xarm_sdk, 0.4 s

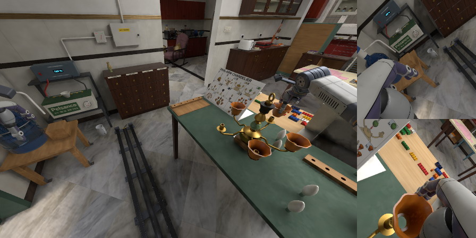R 679 -566 1005, -1 0 -100, 80 -61 -1, 75, tips 15 1 125, 24 92 125, 6 89 125, -10 42 56, -22 41 51. L 449 551 1076, 8 4 -100, -86 -50 -9, 96, tips 15 10 124, 24 -101 126, 6 -104 125, -10 -40 66, -22 -39 59. Base. Head 0 40. Camera 136 0 1374, 77 0 -64, 0 -100 0
right.set_servo_cartesian([679.1, -566.4, 1005.3, -179.7, 0.2, 52.7])
right.set_gripper_position(662)
right.move_thumb(14.6, 0.7, 124.8)
right.move_index(23.8, 91.8, 125.4)
right.move_middle(6.2, 89.2, 125.3)
right.move_ring(-9.9, 41.8, 56.2)
right.move_little(-21.7, 41.5, 50.7)
left.set_servo_cartesian([449.2, 551.2, 1076.3, -175.0, -0.3, -59.6])
left.set_gripper_position(850)
left.move_thumb(14.9, 10.4, 123.5)
left.move_index(23.7, -100.9, 125.9)
left.move_middle(6.2, -104.1, 125.0)
left.move_ring(-9.9, -40.1, 65.8)
left.move_little(-21.6, -39.4, 59.3)
base.move(0.0, 0.0, 0.0)
head.move(-0.1, 39.7)

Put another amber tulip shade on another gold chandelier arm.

right.set_servo_cartesian([684.5, -557.2, 998.9, -179.8, 0.3, 53.7])
right.set_gripper_position(529)
right.move_thumb(15.6, 15.2, 125.7)
right.move_index(22.9, 82.1, 126.2)
right.move_middle(6.2, 83.7, 124.9)
right.move_ring(-10.1, 42.1, 56.0)
right.move_little(-21.3, 41.5, 50.6)
left.set_servo_cartesian([448.7, 551.0, 1076.6, -174.9, -0.3, -59.6])
left.move_thumb(15.0, 10.6, 123.5)
left.move_index(23.9, -104.1, 124.7)
left.move_middle(6.2, -104.4, 125.4)
left.move_ring(-9.9, -40.0, 65.7)
left.move_little(-21.3, -39.4, 59.4)
base.move(0.1, 0.1, 0.0)
